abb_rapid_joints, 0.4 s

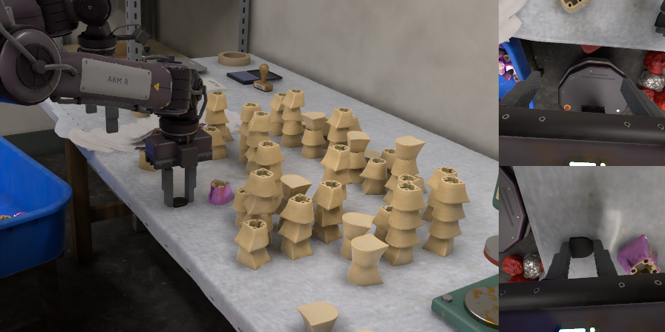R joints 26 -5 -25 51 -27 -75 -39, 514 -30 13, 0 0 -100, 100 0 0, 31. L joints -2 -5 -8 103 -25 -102 32, 425 125 133, 0 0 -100, 0 -100 0, 110. Torso joints 750. Camera 80 -965 527, 49 78 -40, 86 -51 4
T_ROB_R: MoveAbsJ [25.6,-4.7,-25.5,51.2,-26.6,-74.8,-39.5], vmax, fine, tool0;
T_ROB_R: g_MoveTo 30.6;
T_ROB_L: MoveAbsJ [-2.1,-4.9,-7.6,102.7,-24.9,-102.3,31.9], vmax, fine, tool0;
T_ROB_L: g_MoveTo 110.0;
Set_torso [749.8];

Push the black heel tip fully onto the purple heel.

T_ROB_R: MoveAbsJ [23.6,-5.3,-22.3,57.9,-26.7,-80.7,-35.9], vmax, fine, tool0;
T_ROB_R: g_MoveTo 0.0;
